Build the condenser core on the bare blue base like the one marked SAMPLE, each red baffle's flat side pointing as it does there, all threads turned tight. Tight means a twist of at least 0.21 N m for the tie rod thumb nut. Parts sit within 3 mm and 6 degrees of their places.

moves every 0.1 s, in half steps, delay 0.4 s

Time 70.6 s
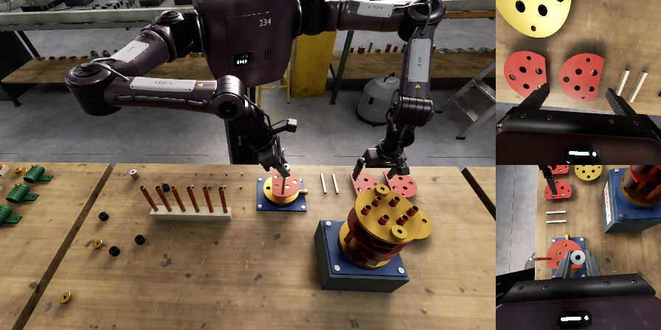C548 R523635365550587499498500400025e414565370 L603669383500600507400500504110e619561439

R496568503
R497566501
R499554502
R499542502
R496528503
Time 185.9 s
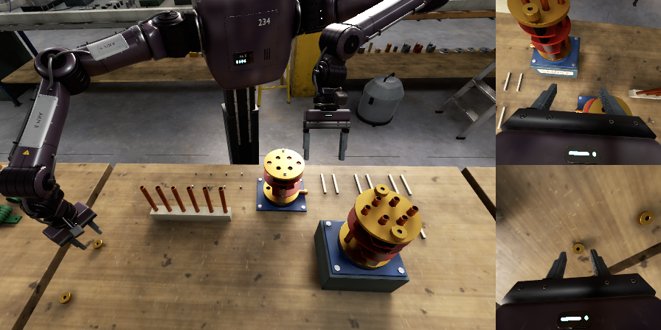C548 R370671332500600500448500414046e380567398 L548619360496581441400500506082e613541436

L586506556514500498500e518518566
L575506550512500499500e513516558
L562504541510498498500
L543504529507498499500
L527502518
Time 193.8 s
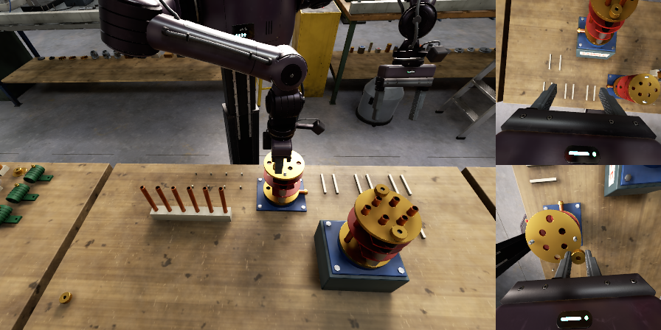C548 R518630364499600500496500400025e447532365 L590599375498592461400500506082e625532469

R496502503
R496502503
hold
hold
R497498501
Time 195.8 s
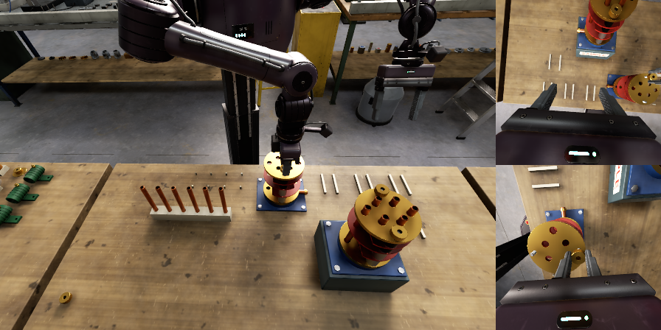C548 R521634365499600500497500400025e454535365 L590599375498592461400500506082e625532469

R498506504
R498510504
R499498502
hold
hold
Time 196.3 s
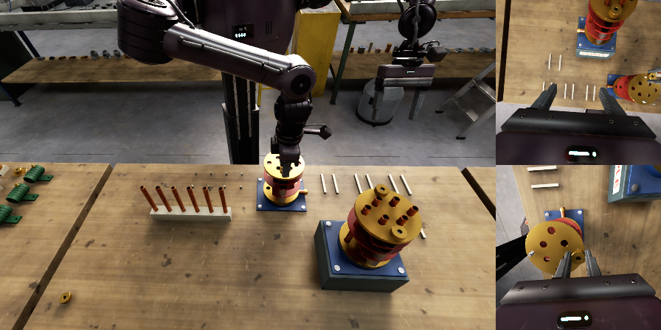C548 R521635364500600500497500400025e453536365 L590599375498592461400500506082e625531469

hold
hold
hold
R495494504
R496490503
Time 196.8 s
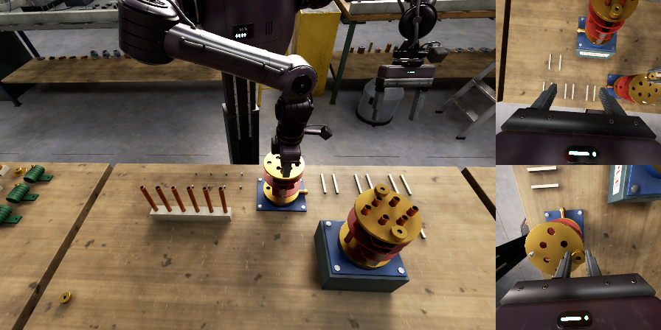C548 R522635364500600500497500400025e454536365 L590599375498592461400500506082e624532468

R496492503
R496494503
R496494503
R496494503
R496496503
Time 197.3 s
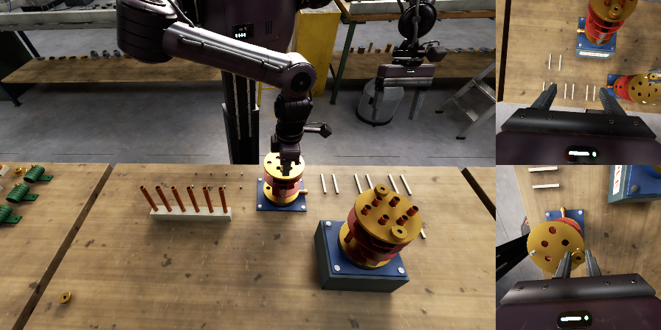C548 R521634365500600500497500400025e453535365 L590599375498592461400500506082e625532469

hold
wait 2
R500502500
R500506500
R497508501
R497508501
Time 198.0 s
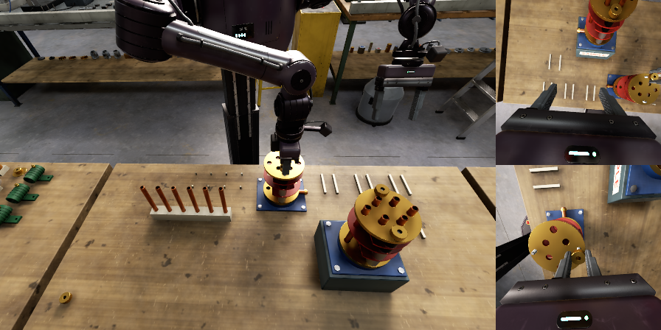C548 R521633365500600500497500400025e453535365 L590599375498592461400500506082e625532469

R497508501
R496508503
R496510503
R496508503
R496506503
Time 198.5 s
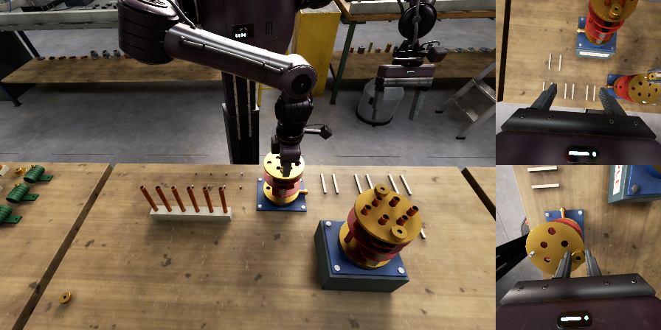C548 R521635365500600500497500400025e453536365 L590599375498592461400500506082e625532469

R496498503
hold
hold
hold
hold
hold
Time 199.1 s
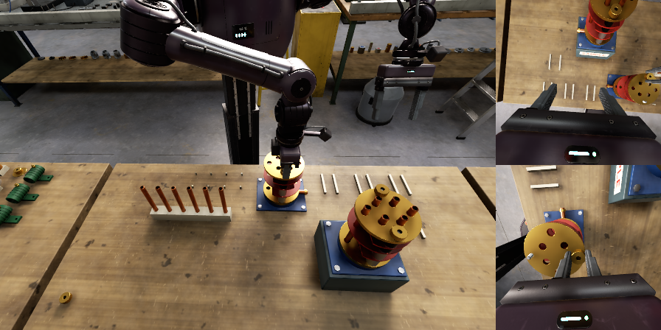C548 R522637365500600500497500400025e454537365 L590599376498592461400500506082e625531468

R496498503500546500500
R496498503500594500500e496518498
R496498503500612500500e504506500
R496498503500612500500e504504500
R495498504500612500500e506502501
R495498504500612500500e506500501 Le500506496
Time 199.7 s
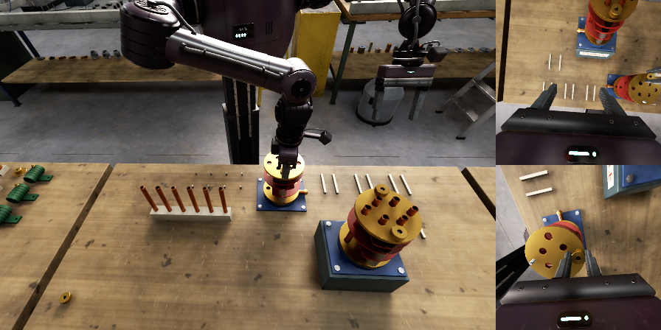C548 R522637365500600500474500404025e453538365 L590599375498592461400500506082e625532469

R495498504500612500500e502502501
R497498505500612500500e506502501
R497498505500612500500e504504500
R497498505500612500500e504502500
R498498504500612500500e506504501
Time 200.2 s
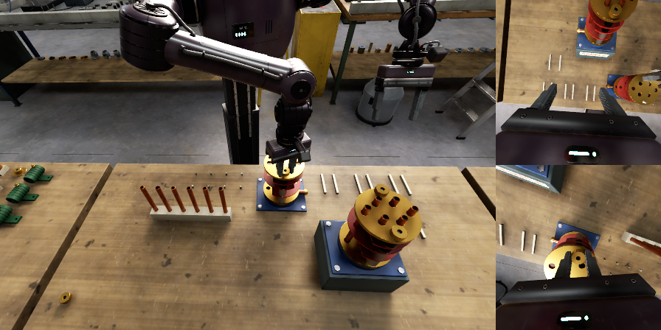C548 R521637364500600500403500476025e453539365 L590599375498592461400500506082e625531469

R498498504500612500500e506496501
R498498504500612500500e506502501
R498498504500612500500e506498501
R498498504501612498500
R499498502501612498500e500502500
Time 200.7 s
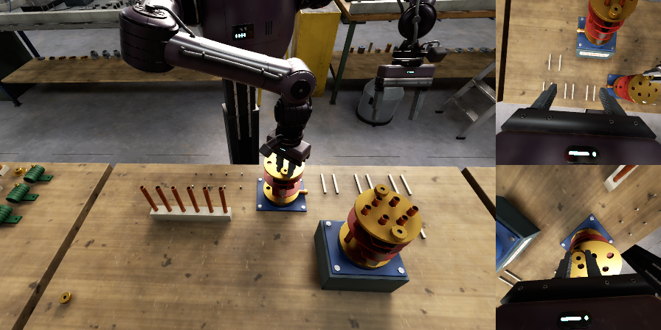C548 R521637364500600500433500574025e453539365 L590599375498592461400500506082e625532469

R499498502500612500500e504498500
R499498502500612500500e506496501
R499498502501612498500
R499498502500604500500e495520497
R499498502500566500500
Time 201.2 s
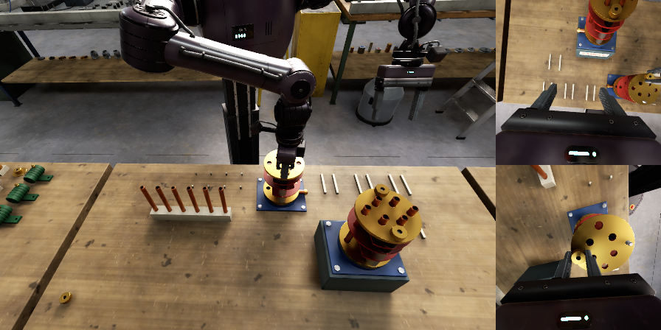C548 R521637365500600500532500595025e453539365 L590599375498592461400500506082e625532469

hold
hold
hold
R497498501501500498514
hold
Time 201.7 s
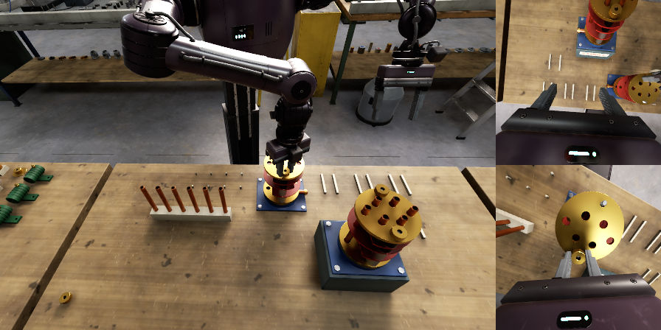C548 R521637365499600500591500542025e453542365 L590599375498592461400500506082e625532469

hold
hold
hold
hold
R497500501498474499500
R497500501498428499500e510480503
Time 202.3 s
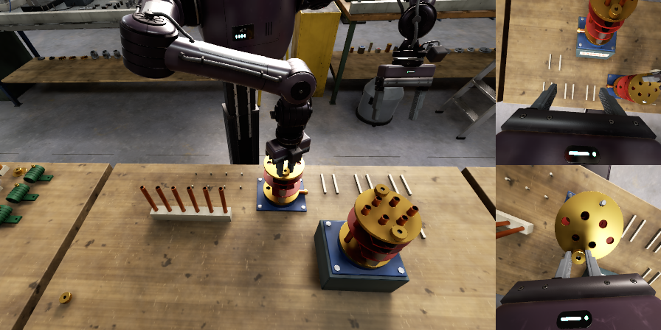C548 R521637365500600501591500542026e452542365 L590599375498592461400500506082e625532469

R498498504500396500500 Le500494496
R498498504500386500500
R496498503500384500500
R495500502500382500500
R497498501500384500500e520468508
